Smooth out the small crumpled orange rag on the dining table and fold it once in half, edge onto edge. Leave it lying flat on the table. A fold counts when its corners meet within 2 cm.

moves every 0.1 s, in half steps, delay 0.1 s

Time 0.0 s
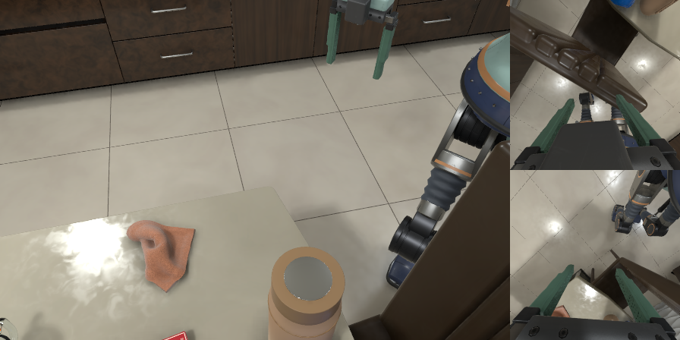C549 R539616414500600500584500445080e539563485 L601604336500600500416500554080e671552321

hold
R498500499500502500500
R495500497497508498500
R487500490493518496500
R477502484490530494500
R467504477486542492500e493526503
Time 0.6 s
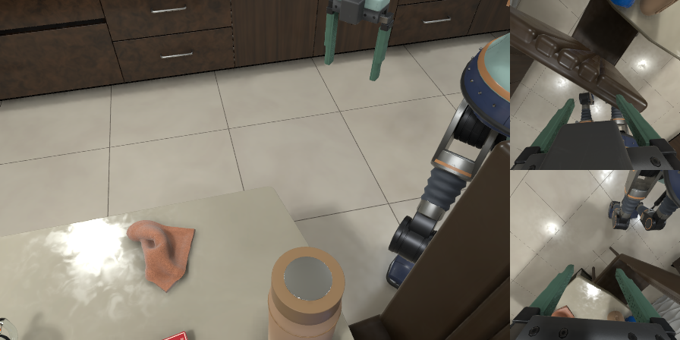C549 R536616412502600495576495435080e539564486 L601604336500600500416500554080e671552321

R457506471481554488500e491540504
R448510466482562484500e489542503
R440512463479570480500e489542498
R433518461481578477500e487546494
R427524458482584472500e482550487
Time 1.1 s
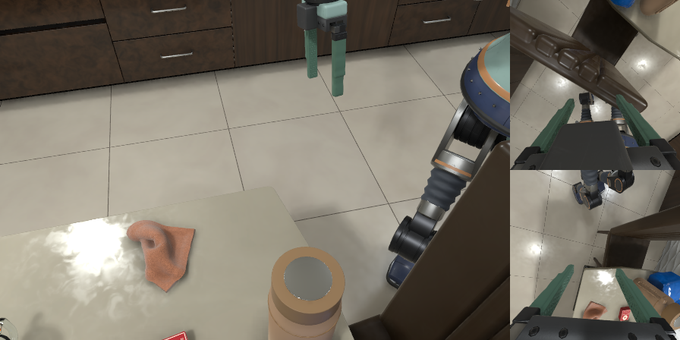C549 R521619403509596473521472407080e536576486 L601604336500600500416500554080e671552321

R422532455485586467500e482550480
R422538452488586467500e480546471
R422546452493588465500e480544464 Le500500500
R421550449496588465500e477538458
R422550447496588465500e478530451
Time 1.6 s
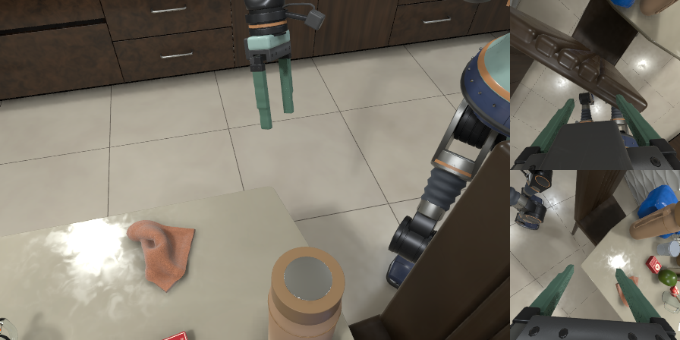C549 R499630390510589455438470428080e530589476 L601604336500600500416500554080e671552321

R426550448499584467500e480524448
R427546450502580471500e481514444
R431540453503576476500e483508443
R434532459503570480500e485502444
R438522464502564485500e487494445
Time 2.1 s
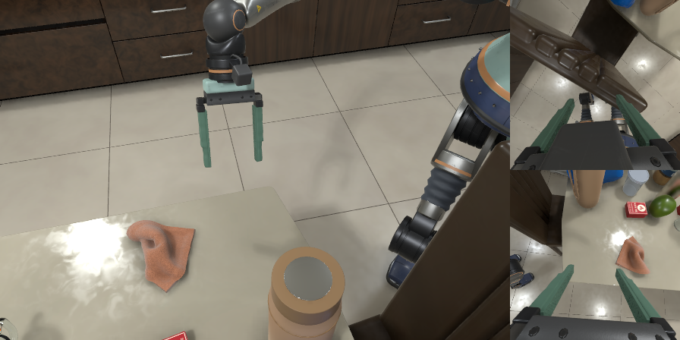C549 R482641378501588452402492483080e526593464 L601603336500600500416500554080e671552321

R439512469502560489500e489488449
R441504473501554494500e493486454
R448498482501546498500e495488462
R455492486500540500500e497484470
R462490489499532502500e497484475
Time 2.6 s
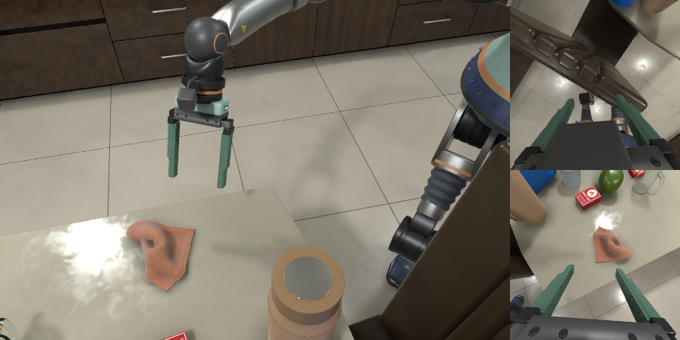C549 R466643371485589457406500533080e523591450 L601604336500600500416500554080e671552321

R474490493499522502500
R483494497499514502500
R491496499
hold
hold
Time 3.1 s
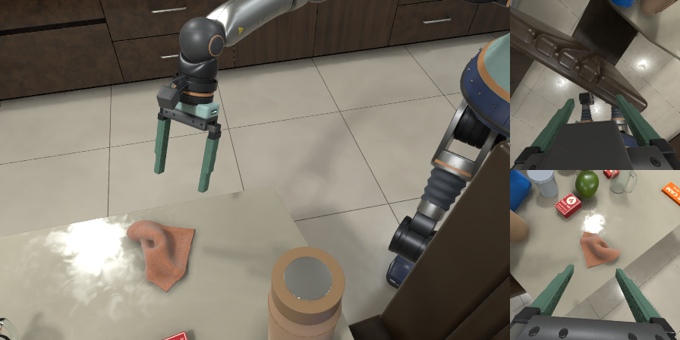C549 R461641369478588459412500547080e523588446 L601604336500600500416500554080e671552321

R497524489497500501460
R494550480493500503460
R489574468491500504460
R487584464490500505460
R491586469490500505463
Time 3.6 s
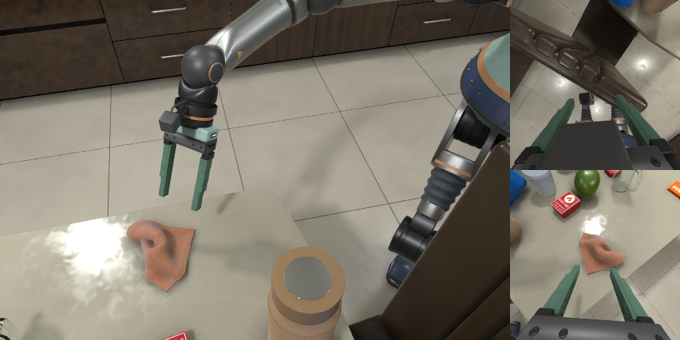C549 R459653364476586454412500547053e523592443 L601604336500600500416500554080e671552321

R494576480492500505500
R496558491
R499542497
R500522500
hold
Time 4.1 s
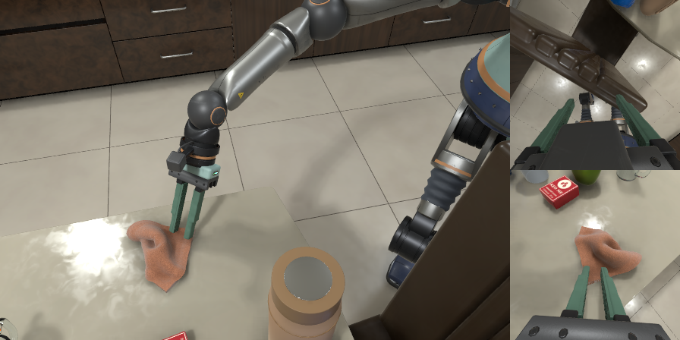C549 R458669360474583451412500547021e526602435 L601604336500600500416500554080e671552321

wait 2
R497504501
R497510501
R500512500
R501510498
R500500500
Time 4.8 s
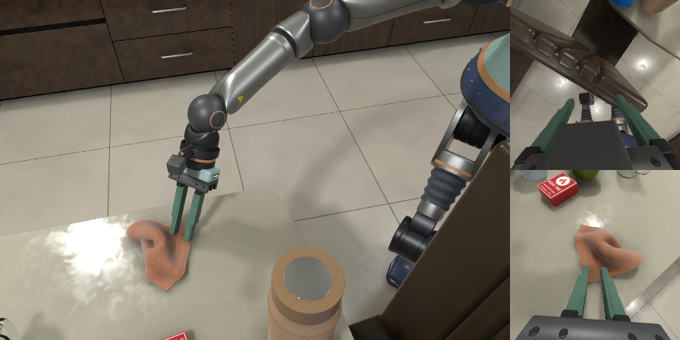C549 R457670360474583450412500547021e526603434 L601604336500600500416500554080e671552321

hold
hold
hold
hold
hold
R518502502505520496500
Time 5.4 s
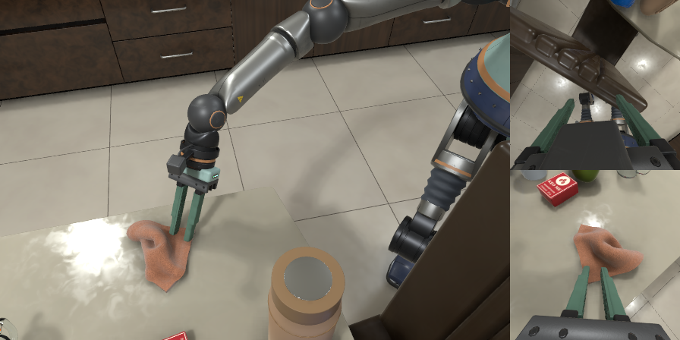C549 R457670360474583451412500547021e526603434 L601604336500600500416500554080e671552321

R533504504510540492500
R544506506512550491500
R553506502512556488500
R560506497511562486500
R569506491512566484500
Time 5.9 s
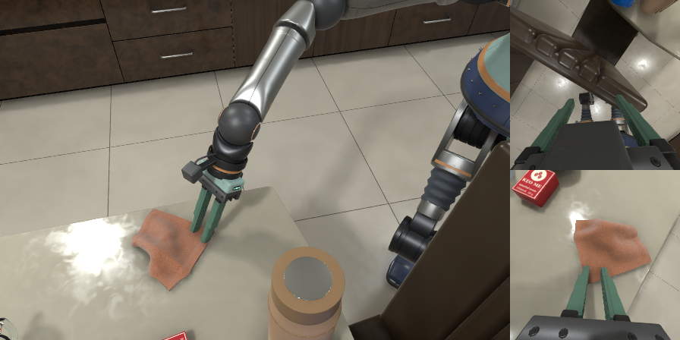C549 R470671360464590474442501581021e525597436 L601604336500600500416500554080e671552321

R574506487512566481500
R580504481508564479500
R582504478505566480500
R582504473504568479500
R571494476502556482540
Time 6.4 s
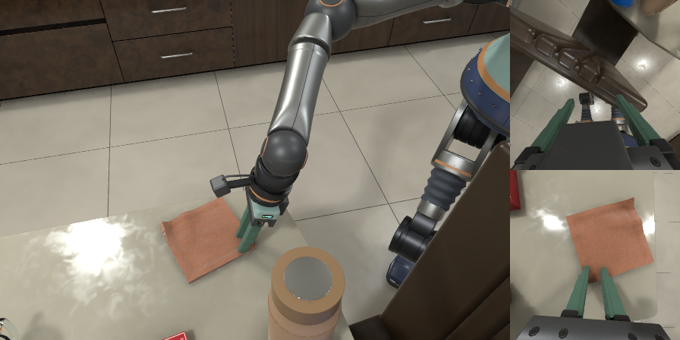C549 R488671356471596497493500600021e527596424 L601604336500600500416500554080e671552321

R541464487500524488540
R511426502499490497540
R491400523499460502540
R480390540499442502540
R474398550499438502500
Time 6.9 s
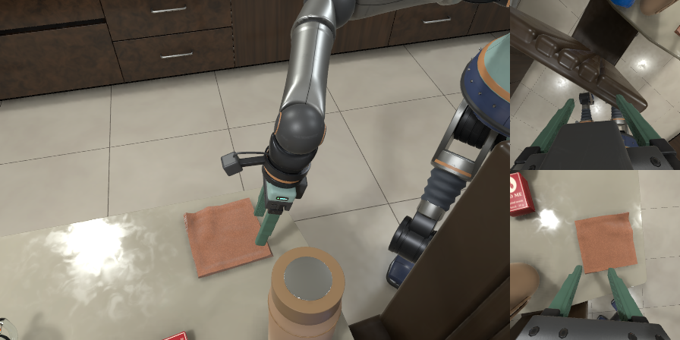C549 R494654357476597497491501600054e526591425 L601604336500600500416500554080e671552321

R475416548501446503500
R488456528502470501500
hold
hold
L500500500
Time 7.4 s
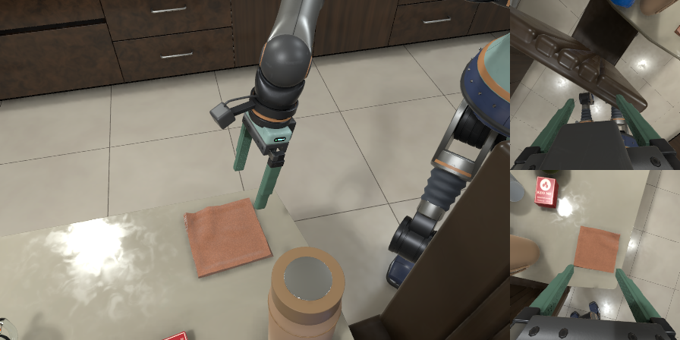C549 R490640365476597490460500592080e523584439 L601604336500600500416500554080e671552321

hold
R499502497500500500460
R495512490500502500460
R490528478501504503460
R484548462502506504460
R479560450502508504465e512516430
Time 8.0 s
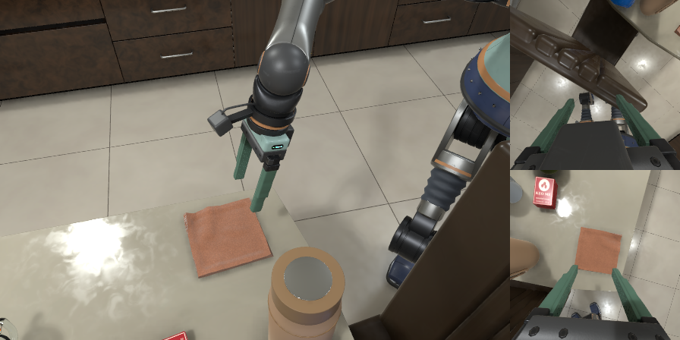C549 R489643362476597490462500592060e524585436 L601604336500600500416500554080e671552321

R478566449502510504500
R476566448501510506500
R480566452501508506500
R483566459502506504500
R490556475
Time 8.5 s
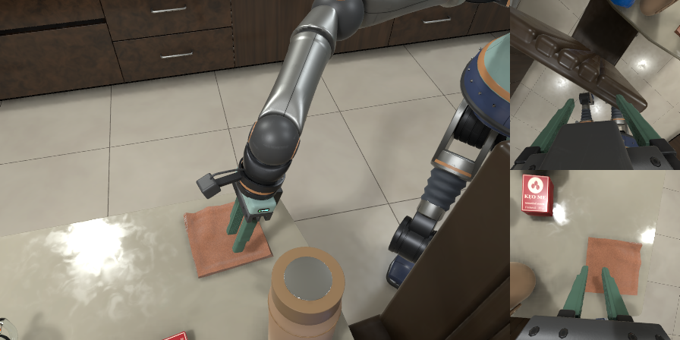C549 R483662348472596495470496595025e532595411 L601604336500600500416500554080e671552321

R497542489
R498528499
R498520499
R498510499
R500504500500500500474
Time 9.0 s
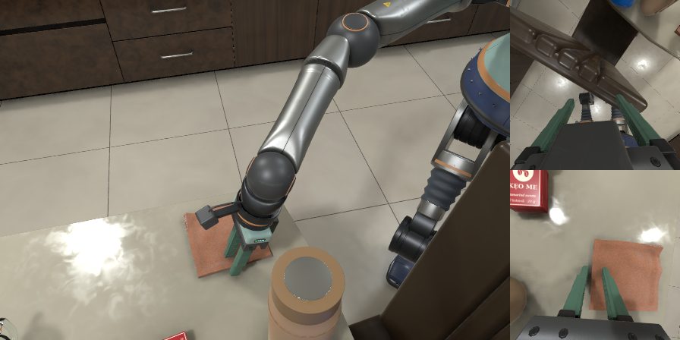C549 R482671345471596496471495596025e535598407 L601604336500600500416500554080e671552321

hold
hold
R502502501
hold
hold
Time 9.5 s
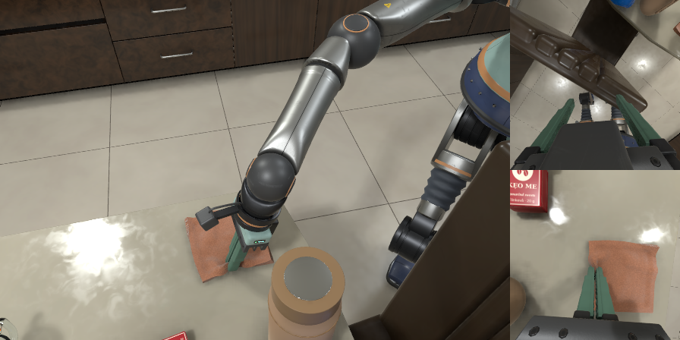C549 R482671345471596496471495596002e535599408 L601604336500600500416500554080e671552321

hold
R498494503488500497500
R496480510472500492500
R493466519457502485500
R494462522448500482500
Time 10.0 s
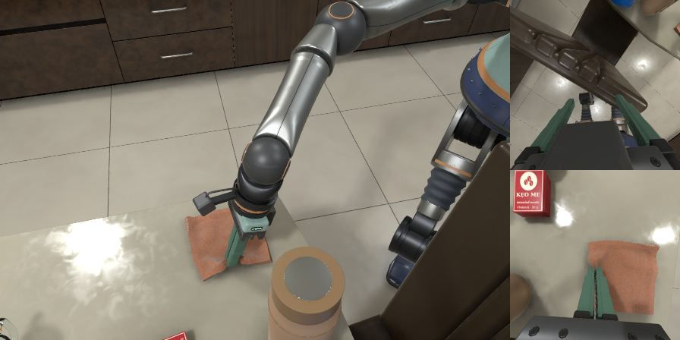C549 R481667347476595479472514595002e528597423 L601604336500600500416500554080e671552321

R494464529440500479500
R491462534434500478500
R489470529448500485500
R494486513
R500498500
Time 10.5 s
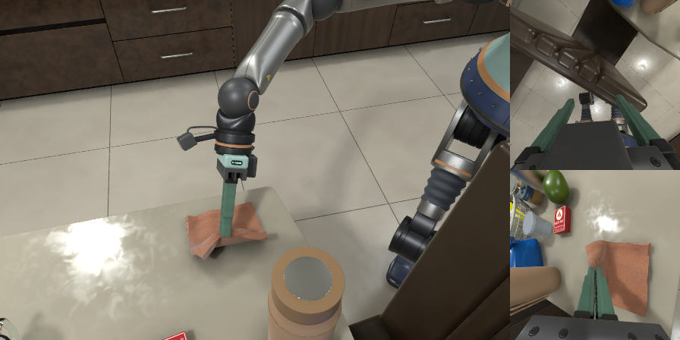C549 R479660354488579439476557579002e524599448 L601603336500600500416500554080e671552321

hold
hold
hold
R500500500
hold
R498496511486500496500
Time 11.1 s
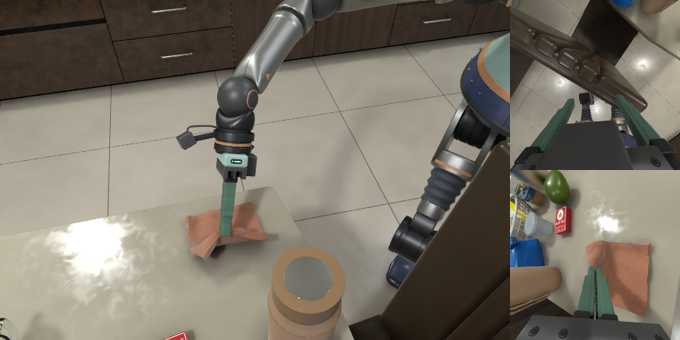C549 R479659354488579440476557579002e524599449 L601604336500600500416500554080e671552321

R494488529463500487500
R488486547451500484500
R482490552456500487500
R481500550469500493500
R484510544483500497500
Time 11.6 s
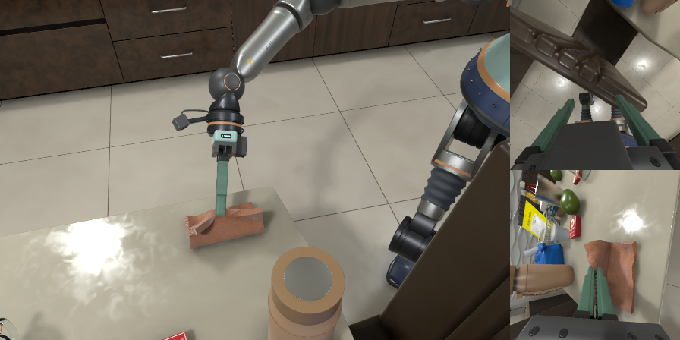C549 R476657364495557418483580557002e527603461 L601604336500600500416500554080e671552321

R490520536
R493526526
R497532517
R499532506
R500528500
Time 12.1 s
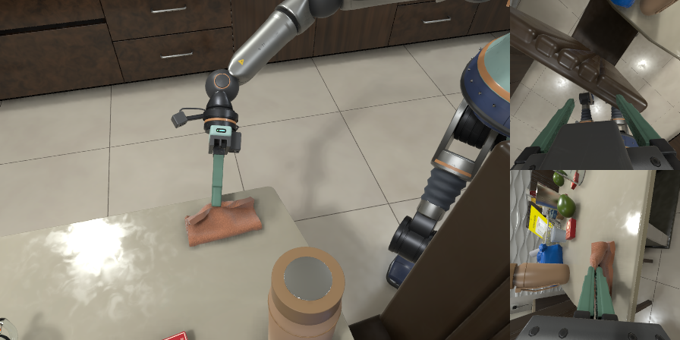C549 R474664372495553415484583553002e529606465 L601604336500600500416500554080e671552321

hold
hold
hold
R500500500
hold
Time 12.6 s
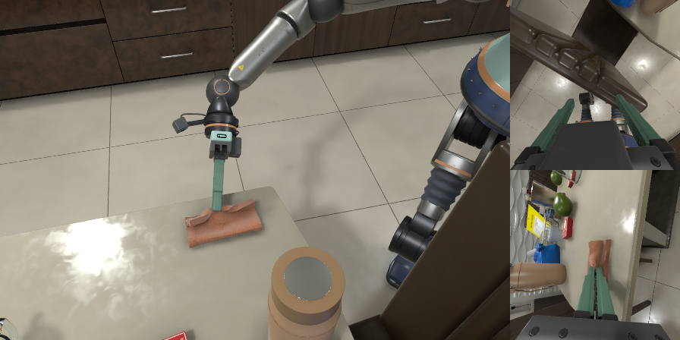C549 R474666372495553415484583553002e529608464 L601604336500600500416500554080e671552321

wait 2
R500496500500500500514
R501494503
R496492510
R494492517
R492488528
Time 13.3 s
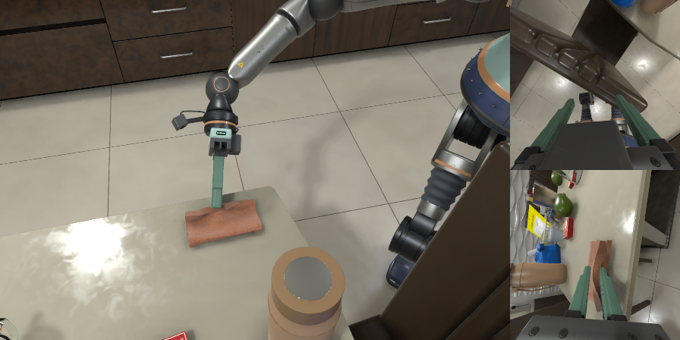C549 R473665373495553415484583553016e529608464 L601604336500600500416500554080e671552321

R491482534503500499540
R491472525516500505540
R498464511529500511540
R507458504540502515540
R513454501545502518537
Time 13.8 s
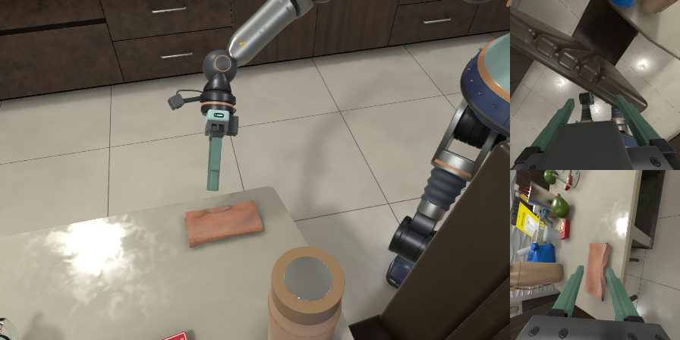C549 R473657379491568427479570568051e528597470 L601604336500600500416500554080e671552321

R524456496548502520500
R537462490551502520500
R547460484553504521500
R550460484556504523500
R547460484552504523500e482490426
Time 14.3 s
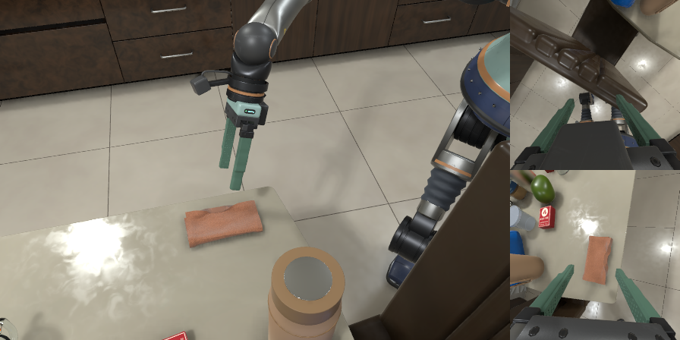C549 R484645376474591467471525592079e525593462 L601604336500600500416500554080e671552321

R541466487542504519500
R529476492530502512500
R514490497516500505500
hold
R500502500
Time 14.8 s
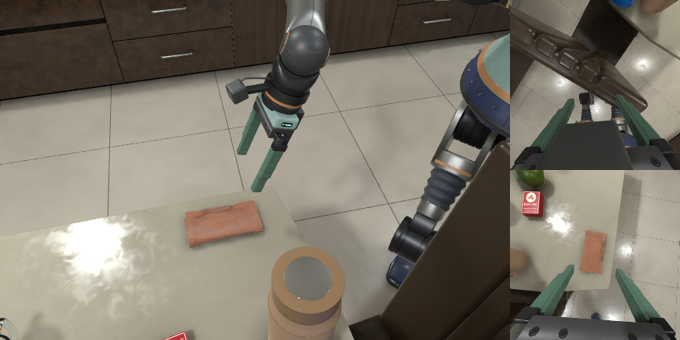C549 R490640374464593489471500596079e523591450 L601604336500600500416500554080e671552321

hold
hold
R500500500
hold
hold
hold
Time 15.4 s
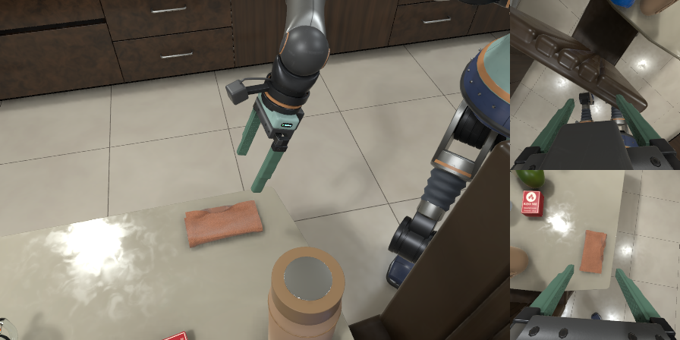C549 R490640374464593489471500596079e523591450 L601604336500600500416500554080e671552321

hold
hold
hold
hold
hold
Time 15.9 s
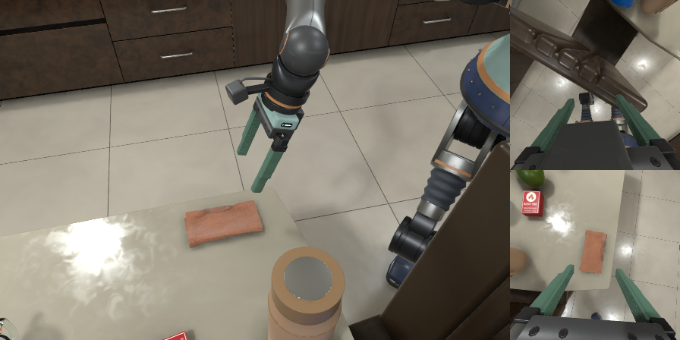C549 R490640374464593489471500596079e523591450 L601604336500600500416500554080e671552321

done
